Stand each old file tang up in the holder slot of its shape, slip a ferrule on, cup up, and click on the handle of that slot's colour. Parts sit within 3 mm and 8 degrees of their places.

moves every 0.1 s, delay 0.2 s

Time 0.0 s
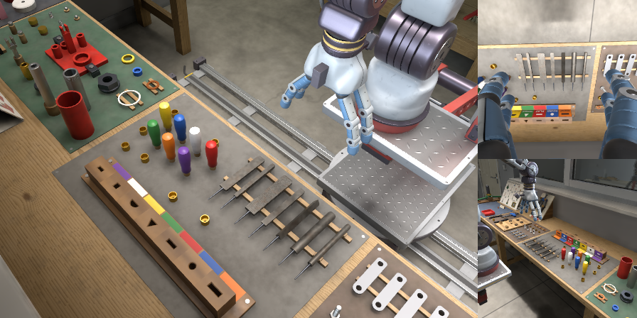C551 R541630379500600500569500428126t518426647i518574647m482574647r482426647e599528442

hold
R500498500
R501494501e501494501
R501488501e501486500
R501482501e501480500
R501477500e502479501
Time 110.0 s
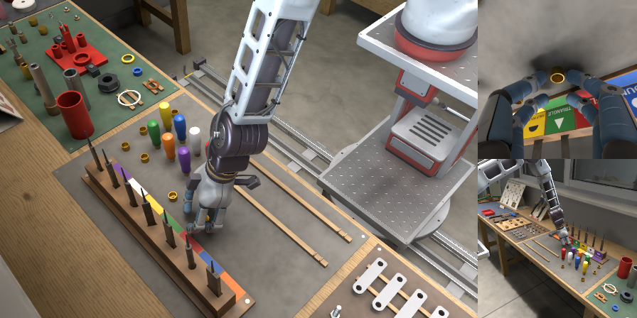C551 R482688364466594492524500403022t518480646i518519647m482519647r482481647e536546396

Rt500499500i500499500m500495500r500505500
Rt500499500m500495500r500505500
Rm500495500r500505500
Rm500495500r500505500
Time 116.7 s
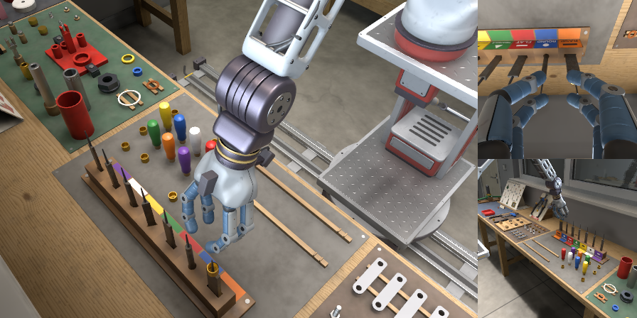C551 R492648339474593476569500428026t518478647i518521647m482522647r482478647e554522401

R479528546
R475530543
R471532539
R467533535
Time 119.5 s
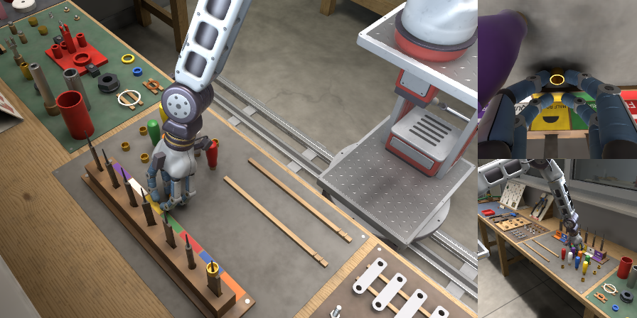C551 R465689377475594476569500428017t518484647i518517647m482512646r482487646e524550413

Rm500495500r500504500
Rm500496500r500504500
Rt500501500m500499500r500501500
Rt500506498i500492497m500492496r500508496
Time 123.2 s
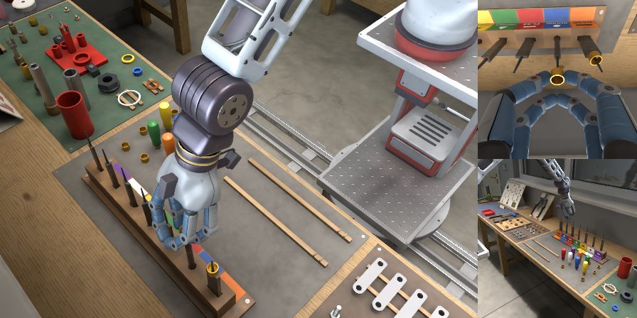C551 R480645331475594475569500428014t518485646i518515646m482505646r482493646e549529397

hold
hold
R500505500
R500511500
R500518500
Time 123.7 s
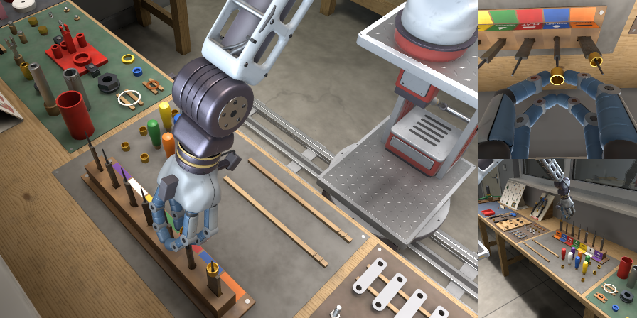C551 R480646331475594475569500428014t518485646i518515646m482505646r482493646e549530397

R500521501t500503499i500494498m500495498r500506498
R500517501t500501499i500498499m500498499r500502499
R500510500t500499500i500501500m500501500r500499500
hold
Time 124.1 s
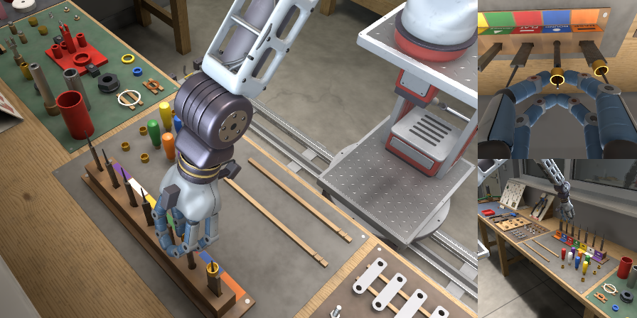C551 R480653331475594476569500428014t518485646i518515646m482505646r482493646e547533395

Ri500501500m500501500r500499500
Rt500499500i500501500r500499500
Rt500497500i500503500m500503500r500497500
Rt500493500i500506500m500509500r500491500
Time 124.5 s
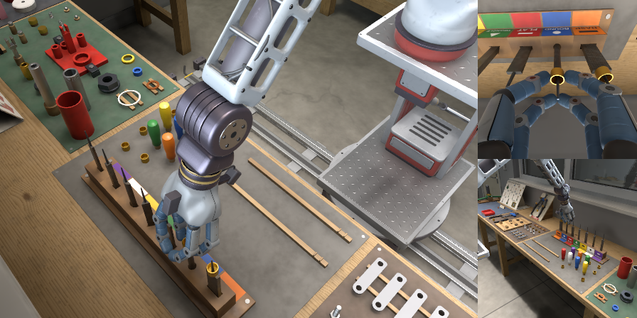C551 R480655331475594475569500428017t518484646i518517646m482507646r482491646e546535394

Rt500493500i500506500m500513500r500488500
Rt500496500i500504500m500512500
Rt500500501i500501500m500508500
Ri500499500r500497500
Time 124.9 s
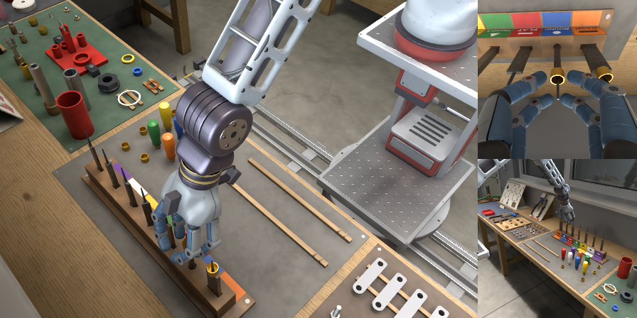C551 R480655331475594475569500428030t518477646i518523646m482516646r482482646e546535394

R500494500t500501500
R500486501500501500500r500499501
R500471504501505499500
R500458509501510499500t500501500i500499500
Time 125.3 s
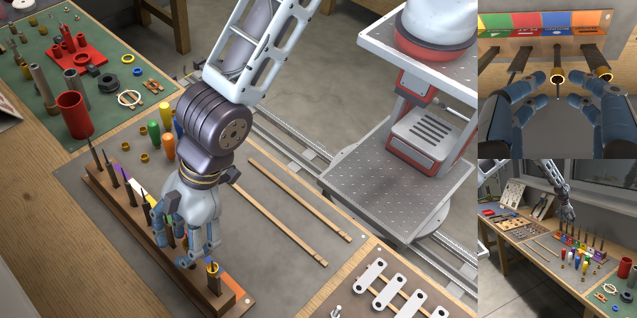C551 R480654331475594476569500428029t518477647i518523646m482522646r482478646e547534395

R500449518502519498500t500503499i500496499m500496499r500504499
R500447528502528496500t500501500i500499500m500500501r500501499
R500448537502535495500m500500501r500501500
R500452545502540494500r500499501
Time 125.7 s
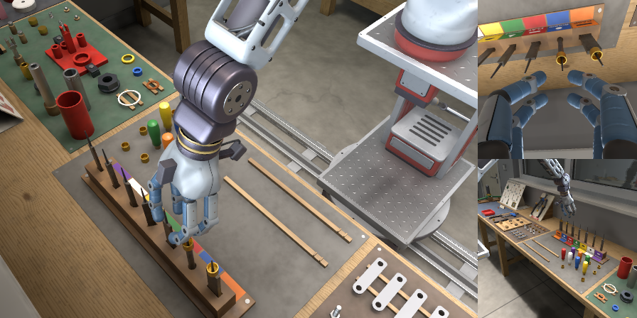C551 R480638336473594481557500418026t518479646i518521646m482521646r482478647e552524400

R501460551502544493500
R503468557501547493500
R504480561499548493500
R505493563498548493500
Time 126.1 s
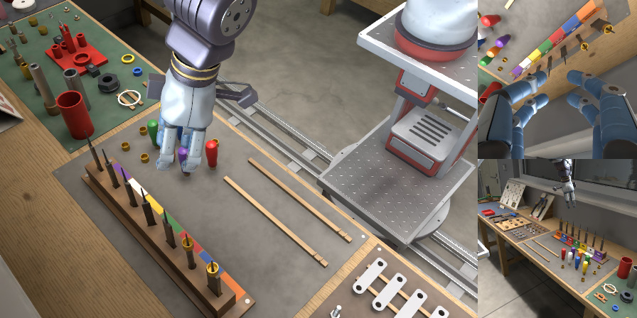C551 R480618355475597498502499400026t518479646i518521646m482521647r482479647e558513410

R507508563497548493500
R509520562496548494500
R509532557495546495500
R509542551495544496500
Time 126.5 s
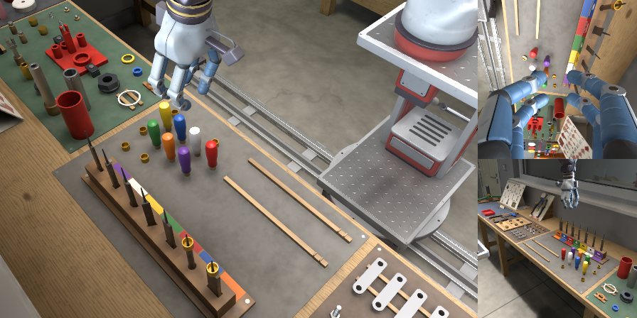C551 R483614382488599508436499423026t518479646i518521646m482521647r482478647e559507421

R509549545495541498500
R508553540495536499500
R507556534496528500500
R506559529498519500500
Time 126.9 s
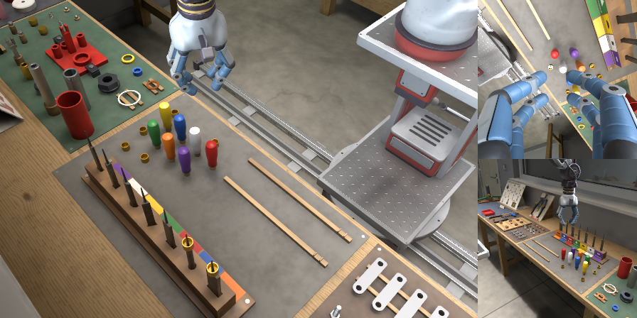C551 R487634407499600503401499486026t518479646i518521646m482521647r482478647e551510432

R505560524499510500500
R503561520500504500500
R502560515
R501556511
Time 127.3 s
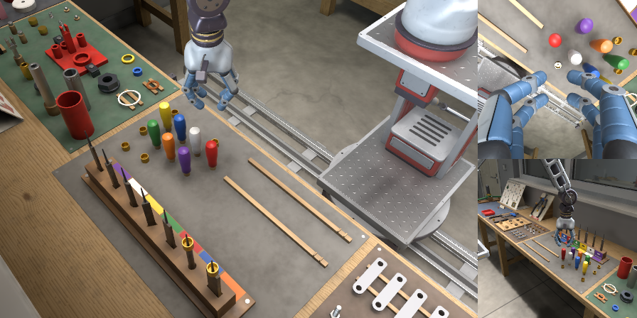C551 R489656418500600500401500510026t518479646i518521646m482521647r482479647e541517434

R501543507
R501527503
R501512501
R500504500
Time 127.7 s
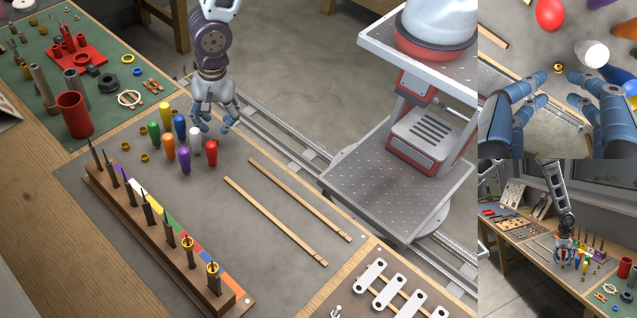C551 R490680423500600500401500511026t518479646i518521646m482521647r482479647e527532433

hold
hold
R500503500
R499508501
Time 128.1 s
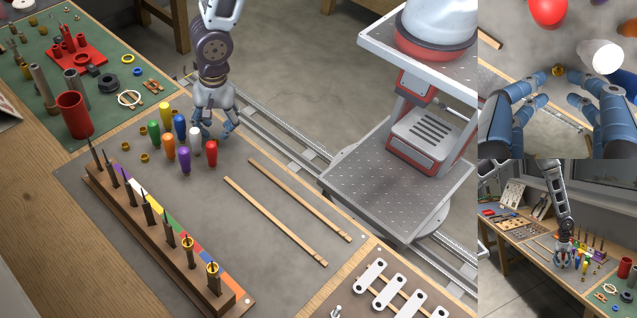C551 R490683423500600500401500511026t518479646i518521646m482521647r482479647e526535433

R499514501499500501500
R499517501t500501500i500499500m500498499r500503499
R499514500t500504500i500496500m500494499r500506499
R500509500t500504500m500495500r500506500
